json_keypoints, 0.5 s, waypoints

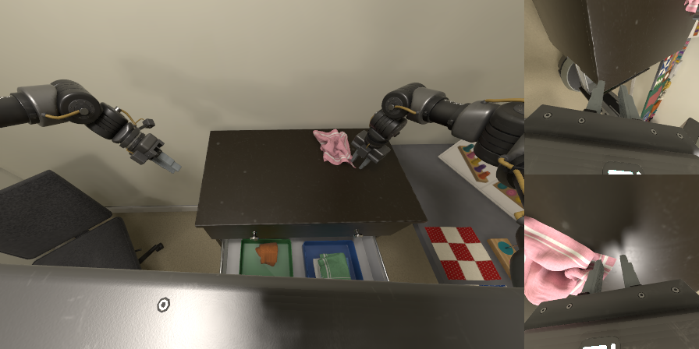R 599 -350 422, 3 2 -100, -76 -65 -3, 30. L 474 299 524, -16 -62 -77, -20 -74 64, 26. Base. Camera 120 3 1050, 54 2 -84, 4 -100 0
{"right": {"points": [595.5, -352.7, 542.3, 617.9, -333.9, 423.2, 579.4, -366.5, 421.6]}, "left": {"points": [493.5, 373.8, 615.7, 469.3, 282.1, 538.5, 478.4, 316.0, 509.1]}, "base": [0.0, 0.0, 0.000]}

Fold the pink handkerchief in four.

{"right": {"points": [595.7, -350.2, 527.5, 618.1, -331.5, 408.4, 579.7, -364.1, 406.8]}, "left": {"points": [493.6, 374.1, 615.5, 469.4, 282.4, 538.5, 478.5, 316.3, 509.0]}, "base": [0.1, 0.0, 0.000]}
